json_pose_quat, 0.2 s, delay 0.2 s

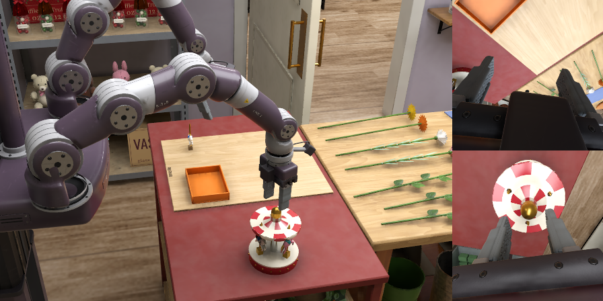R 570 -73 206, 0 0 -100, 44 -90 0, 50. L 469 282 304, 32 7 -95, 68 68 28, 94. Base. Camera 253 -1186 1093, 14 83 -54, 99 -16 1
{"right": {"position": [0.570, -0.073, 0.206], "rotation": [0.000, -0.974, -0.226, -0.002], "gripper": 0.050}, "left": {"position": [0.469, 0.282, 0.304], "rotation": [0.134, 0.391, 0.906, 0.096], "gripper": 0.094}, "base": [0.000, 0.000, 0.000]}

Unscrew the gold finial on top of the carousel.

{"right": {"position": [0.572, -0.075, 0.170], "rotation": [0.000, -0.975, -0.222, -0.003]}, "left": {"position": [0.469, 0.281, 0.304]}}
